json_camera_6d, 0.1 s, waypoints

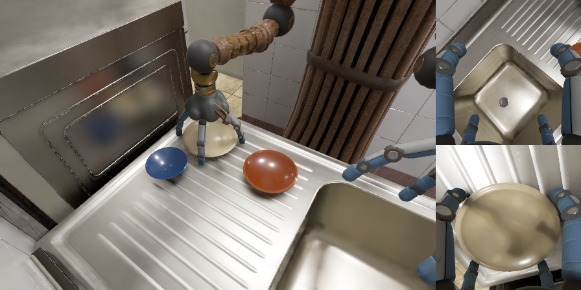R -28 -32 818, 4 69 73, -98 -12 17, 195, tips 0 -110 179, 110 0 179, 0 110 179, -110 0 179. L 297 115 358, -46 74 49, -72 -64 29, 195, tips 0 110 179, 110 0 179, 0 -110 179, -110 0 179. Camera 593, -4 -69 -73
{"right": {"position": [-0.028, -0.032, 0.818], "rotation": [-0.210, 0.717, -0.665, -0.977, -0.124, 0.174], "gripper": 0.195, "thumb": [0.000, -0.110, 0.179], "index": [0.110, 0.000, 0.179], "middle": [0.000, 0.110, 0.179], "ring": [-0.110, 0.000, 0.179]}, "left": {"position": [0.297, 0.115, 0.358], "rotation": [-0.523, 0.217, -0.824, -0.716, -0.637, 0.286], "gripper": 0.195, "thumb": [0.000, 0.110, 0.179], "index": [0.110, 0.000, 0.179], "middle": [0.000, -0.110, 0.179], "ring": [-0.110, 0.000, 0.179]}}

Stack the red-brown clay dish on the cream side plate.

{"right": {"position": [-0.029, -0.055, 0.793], "rotation": [-0.210, 0.718, -0.664, -0.977, -0.125, 0.174], "gripper": 0.195, "thumb": [0.000, -0.110, 0.179], "index": [0.110, 0.000, 0.179], "middle": [0.000, 0.109, 0.179], "ring": [-0.110, 0.000, 0.179]}, "left": {"position": [0.297, 0.115, 0.359], "rotation": [-0.523, 0.216, -0.825, -0.715, -0.637, 0.287], "gripper": 0.195, "thumb": [0.000, 0.110, 0.179], "index": [0.110, 0.000, 0.179], "middle": [0.000, -0.110, 0.179], "ring": [-0.110, 0.000, 0.179]}}
